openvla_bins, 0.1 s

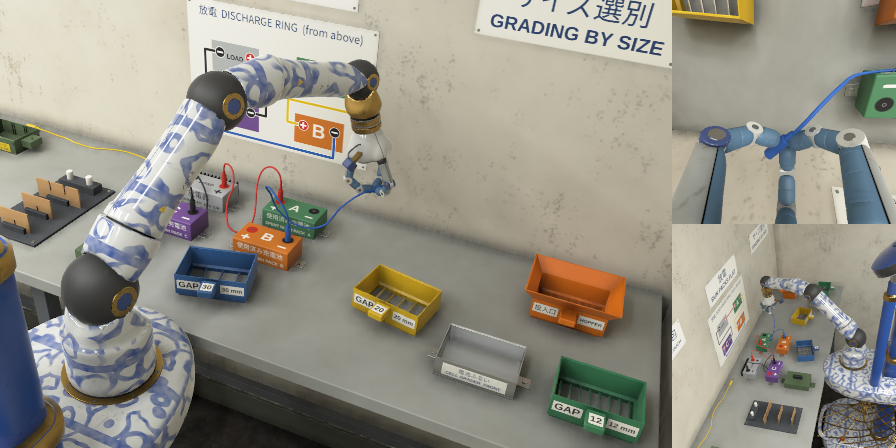R 84 -66 1424, 16 83 54, -53 -39 75, 8, tips 0 -13 132, 9 9 131, -6 8 130. Base. Camera 1690, 6 -84 -54

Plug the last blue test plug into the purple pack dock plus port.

115 120 122 121 114 114 0 128 128 128 128 128 128 128 128 128 128 128 128
